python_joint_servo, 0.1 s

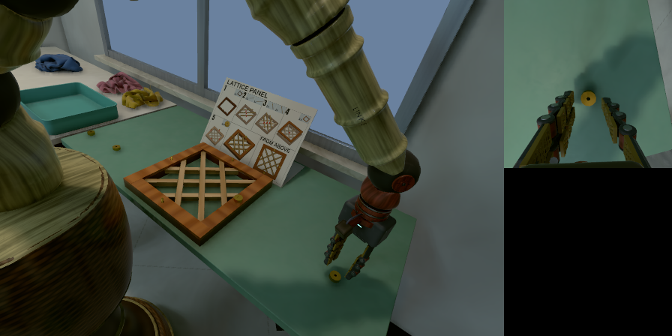R joints 59 42 26 68 0 44 -37, 386 -598 64, 0 0 -100, -37 -93 0, 41. Torso joints 249. Base. Camera -67 -546 567, 73 37 -57, 52 -85 12
arm.servo_j([1.035, 0.728, 0.457, 1.187, 0.000, 0.760, -0.651])
arm.gripper.move(0.041)
torso.move(0.249)
base.move(0.000, 0.000, 0.000)

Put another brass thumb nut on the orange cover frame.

arm.servo_j([1.036, 0.732, 0.459, 1.187, 0.000, 0.753, -0.650])
